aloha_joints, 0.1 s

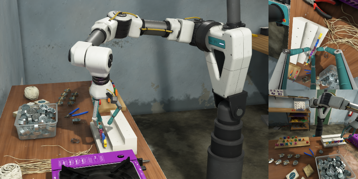R joints 107 6 -107 66 -80 100 -109, 575 3 109, -11 -34 -93, 97 -25 -2, 29, tips 0 -21 199, 18 10 199, -18 10 200. Torso joints 253. Base. Camera 894 1190 647, -33 -89 -31, -94 35 0
[1.868, 0.103, -1.873, 1.145, -1.395, 1.737, -1.900, 0.17, 0.000, -0.021, 0.199, 0.018, 0.010, 0.199, -0.018, 0.010, 0.200, 0.253, 0.000, 0.000, 0.000]

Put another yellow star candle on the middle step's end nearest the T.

[1.871, 0.290, -1.872, 1.266, -1.339, 1.748, -1.640, 0.17, 0.000, -0.021, 0.199, 0.018, 0.011, 0.199, -0.018, 0.010, 0.200, 0.253, 0.000, 0.000, 0.000]
